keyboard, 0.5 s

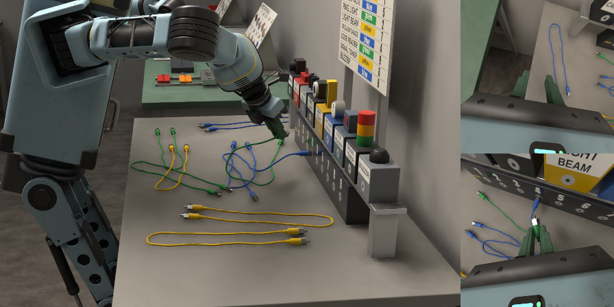R 128 531 1651, 44 83 34, 62 -1 -78, 12. L -71 454 2203, 56 83 6, 10 0 -99, 33. Base. Camera 649, 0 33 94, 100 0 0

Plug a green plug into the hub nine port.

R> d10 f6 s142 e19 x12
